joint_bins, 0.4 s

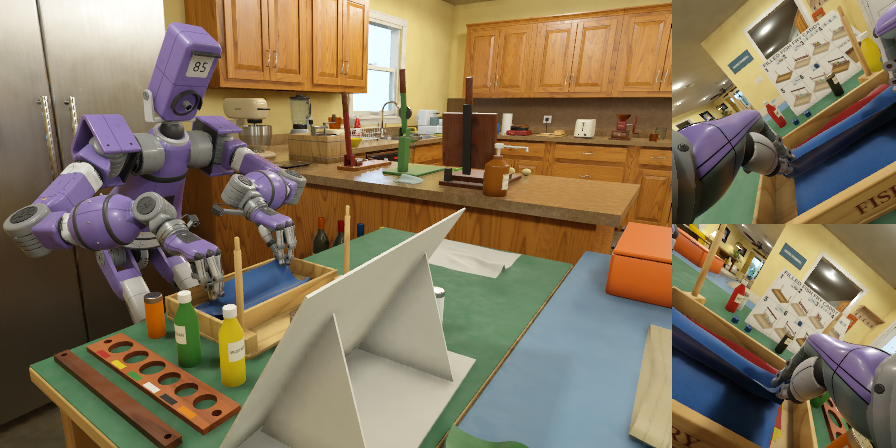R joints 77 54 -42 104 29 -56 44, 650 -269 60, 37 0 -93, 93 0 37, 0, tips 13 40 125, 25 49 125, 6 51 126, -11 43 56. L joints 102 11 -77 93 12 -85 76, 635 -60 68, 37 1 -93, -93 -1 -37, 0, tips 14 -40 126, 25 -48 125, 7 -49 126, -10 -43 56. Torso joints 320. Base. Camera 1346 -768 424, -60 76 -26, 79 62 1

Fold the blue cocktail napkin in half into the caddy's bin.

127 132 128 134 135 120 127 0 128 128 128 128 128 128 128 128 128 128 128 128 126 129 130 130 135 127 125 0 128 128 128 128 128 128 128 128 128 128 128 128 128 128 128 128
